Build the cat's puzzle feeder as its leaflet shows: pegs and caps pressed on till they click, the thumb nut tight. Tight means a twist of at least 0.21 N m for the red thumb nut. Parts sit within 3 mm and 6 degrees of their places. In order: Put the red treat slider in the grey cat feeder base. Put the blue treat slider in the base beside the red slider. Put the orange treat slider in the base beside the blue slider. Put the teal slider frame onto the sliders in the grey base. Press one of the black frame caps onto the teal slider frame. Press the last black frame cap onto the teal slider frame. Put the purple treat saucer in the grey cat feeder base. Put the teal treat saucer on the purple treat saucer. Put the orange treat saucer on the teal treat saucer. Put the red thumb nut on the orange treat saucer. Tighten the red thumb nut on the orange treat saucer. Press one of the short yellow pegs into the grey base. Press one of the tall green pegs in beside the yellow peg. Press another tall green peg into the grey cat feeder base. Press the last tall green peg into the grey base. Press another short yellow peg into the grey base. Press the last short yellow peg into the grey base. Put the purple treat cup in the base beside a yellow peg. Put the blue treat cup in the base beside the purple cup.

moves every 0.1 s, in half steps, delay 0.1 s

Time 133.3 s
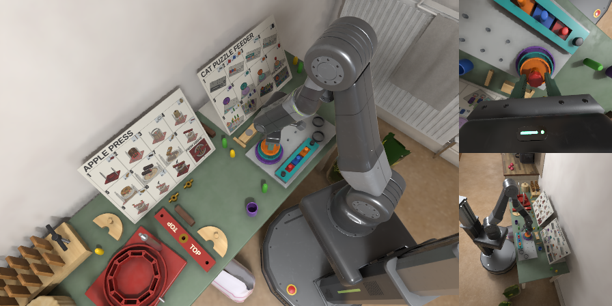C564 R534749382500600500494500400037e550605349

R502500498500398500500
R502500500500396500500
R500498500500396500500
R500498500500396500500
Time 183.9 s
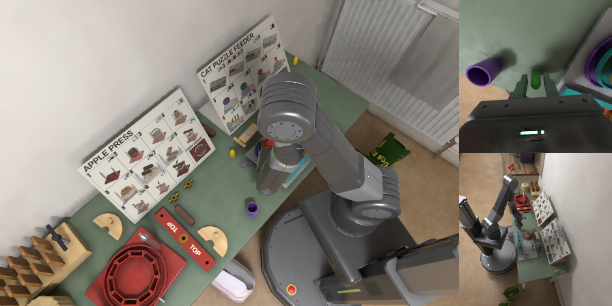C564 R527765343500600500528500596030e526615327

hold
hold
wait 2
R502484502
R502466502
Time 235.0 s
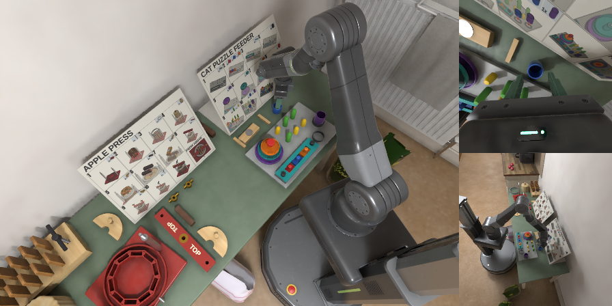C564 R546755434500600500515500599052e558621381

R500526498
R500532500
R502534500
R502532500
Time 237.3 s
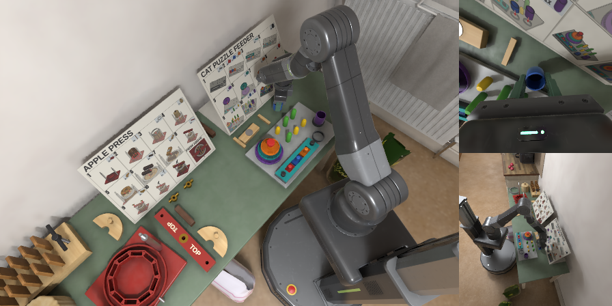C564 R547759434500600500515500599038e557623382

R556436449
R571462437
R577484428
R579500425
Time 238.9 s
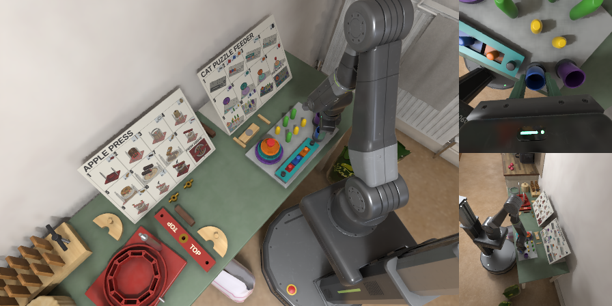C564 R585759398500600500515500599038e575611376

R500504500
R500506500500498500500
R502508498
R502510498
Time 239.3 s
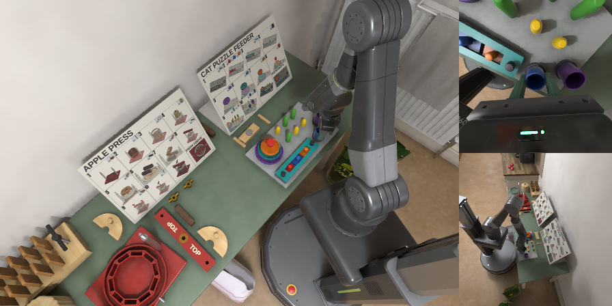C564 R585760398500600500514500599038e575612377

R500510498
R500510500
R500510500
hold
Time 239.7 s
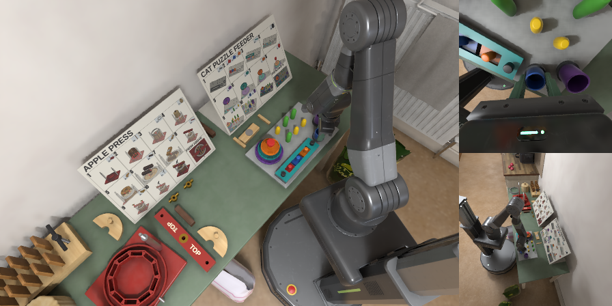C564 R585763398500600500514500599038e574614379

R500500498
hold
hold
R500500498500500500514
R500500498500500500511
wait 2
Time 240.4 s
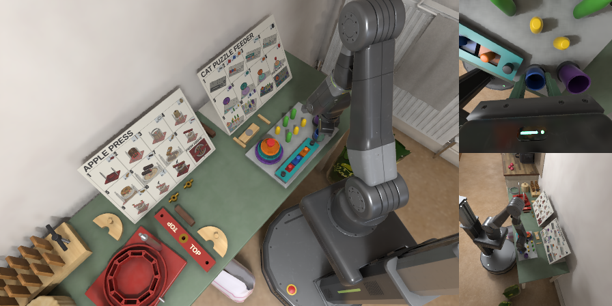C564 R585763398500600500514500599041e574614380

hold
hold
R500492498
R500478498
R502458498
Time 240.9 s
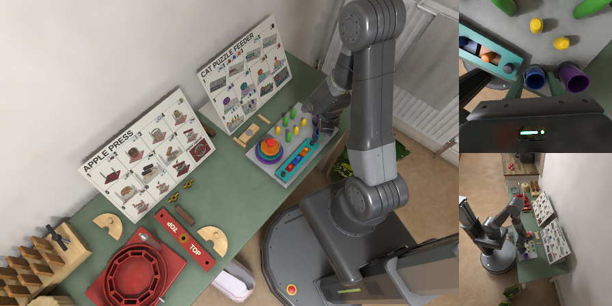C564 R585762398500600500514500599049e574614379

R502438498
R503424494500500500531
R505416489
R510422481
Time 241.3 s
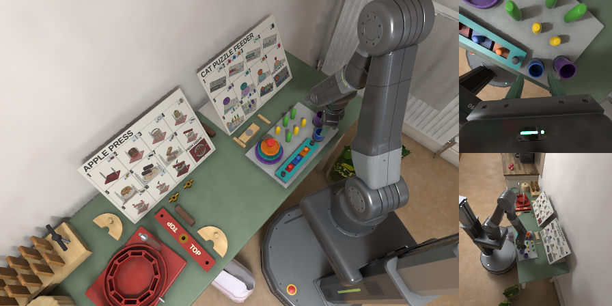C564 R585748397500600500514500599049e578604367

R512438470
R515462462500500500500
R519482455
R519494459
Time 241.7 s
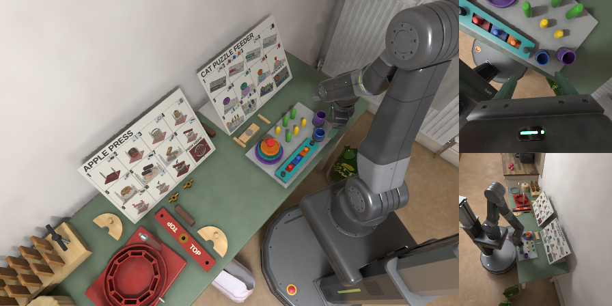C564 R589736391500600501514499599080e584596349

R514498468
R508500481500500500500
R503500492
hold
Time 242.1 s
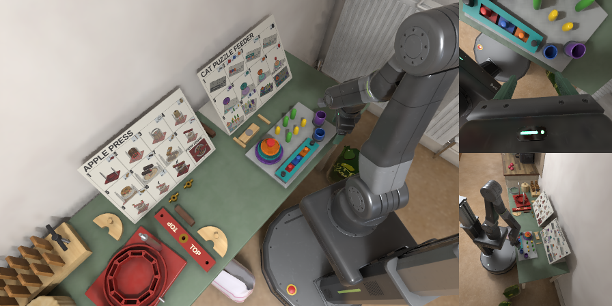C564 R591736385499600501514499599080e586594344

hold
hold
hold
R500500500
R500500502
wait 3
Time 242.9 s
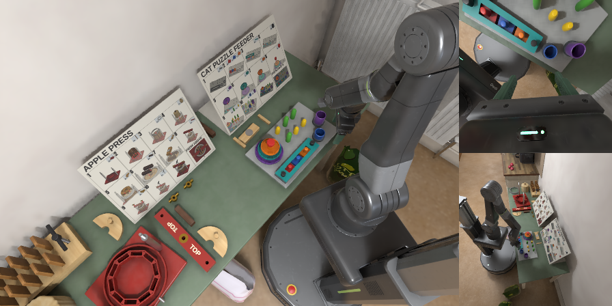C564 R591736385500600501514499599080e586594344

hold
hold
hold
hold
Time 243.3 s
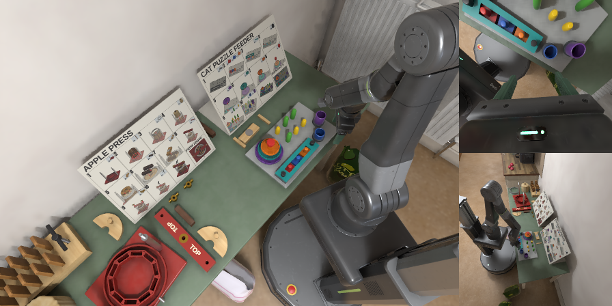C564 R591736385500600501514499599080e586594344

hold
hold
hold
hold
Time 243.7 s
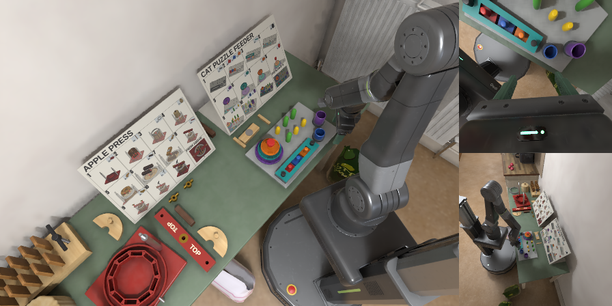C564 R591736385500600501514499599080e586594344

done
